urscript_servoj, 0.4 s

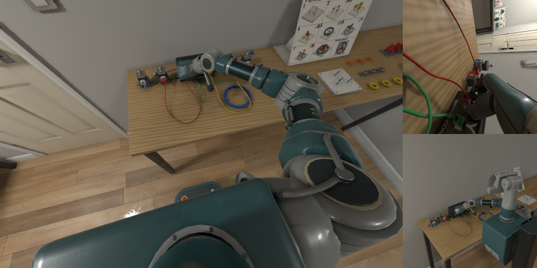R joints 62 41 -73 82 79 -34 -70, 684 -94 53, 67 -5 -74, 3 100 -3, 3, tips 18 34 124, 16 59 125, 7 45 63, -10 43 56, -22 42 51. Torso joints 664. Base. Camera 109 -20 563, 41 -11 -91, -27 -96 0
servoj([1.0883, 0.7121, -1.2770, 1.4318, 1.3811, -0.5856, -1.2213])
rq_move(247)
set_thumb([0.018, 0.034, 0.124])
set_index([0.016, 0.059, 0.125])
set_middle([0.007, 0.045, 0.063])
set_ring([-0.010, 0.043, 0.056])
set_little([-0.022, 0.042, 0.051])
set_torso([0.664])
set_base([0.000, 0.000, 0.0000])

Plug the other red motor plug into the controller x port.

servoj([1.0933, 0.6879, -1.2697, 1.3808, 1.4115, -0.5869, -1.2679])
rq_move(255)
set_thumb([0.016, 0.053, 0.117])
set_index([0.019, 0.042, 0.118])
set_base([0.000, 0.000, -0.0001])
